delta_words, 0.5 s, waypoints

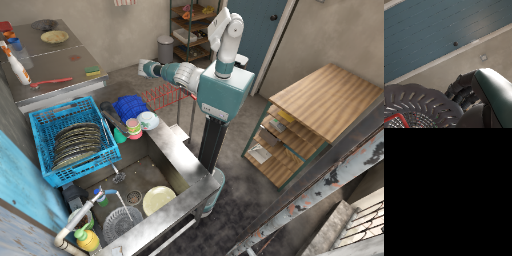R 6 945 1409, 65 73 18, 37 -52 77, 52, tips 15 14 124, 21 81 125, 4 81 125, -12 81 121, -28 83 109. Base. Camera 1251, 7 75 66, 100 -9 0

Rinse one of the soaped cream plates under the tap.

R left 9 up 67 near 21 tipaway 2 cw 2 open 1t500501500i500500500m500500500r500500500 B500500500
